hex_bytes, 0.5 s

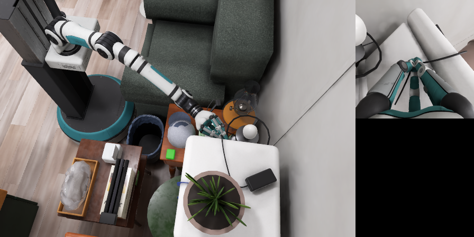R 189 1074 404, 66 0 -75, -75 4 -66, 0, tips 0 -7 148, 8 -4 151, 5 6 151, -4 4 150, -9 -5 147. Camera 2089, 0 91 42, 100 0 0

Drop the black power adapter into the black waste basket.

BD37F37A7921781BAAAEC800800800800800800800800800800800800800800800
